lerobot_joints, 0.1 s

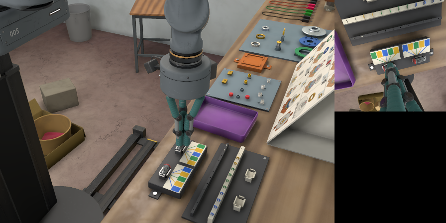R joints 3 -14 50 122 -12 10 -13, 523 44 856, 0 -2 -100, 50 -87 2, 2. Torso joints 841. Camera 760 -522 1391, -35 72 -60, 90 43 -1
{"j1.pos": 2.8, "j2.pos": -13.7, "j3.pos": 49.9, "j4.pos": 121.7, "j5.pos": -11.6, "j6.pos": 10.0, "j7.pos": -12.7, "grip.pos": 2, "t1.pos": 841.4}

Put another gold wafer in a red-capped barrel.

{"j1.pos": 2.8, "j2.pos": -13.6, "j3.pos": 49.9, "j4.pos": 121.7, "j5.pos": -12.2, "j6.pos": 10.0, "j7.pos": -12.1, "grip.pos": 0, "t1.pos": 841.4}
